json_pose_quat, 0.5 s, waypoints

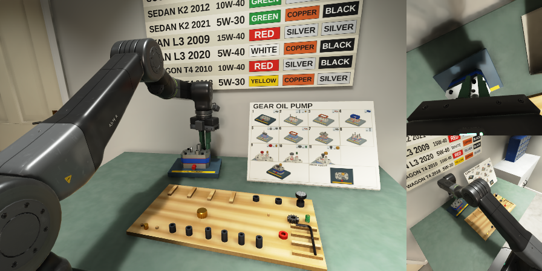R 798 -79 95, -1 0 -100, -31 -95 0, 15. Base. Camera -94 -308 410, 93 25 -28, 24 -97 -5
{"arm": {"position": [0.798, -0.079, 0.095], "rotation": [0.001, -0.988, 0.157, 0.004], "gripper": 0.015}, "base": [0.000, 0.000, 0.000]}

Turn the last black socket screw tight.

{"arm": {"position": [0.797, -0.080, 0.095], "rotation": [-0.001, -0.976, 0.217, 0.002], "gripper": 0.000}}
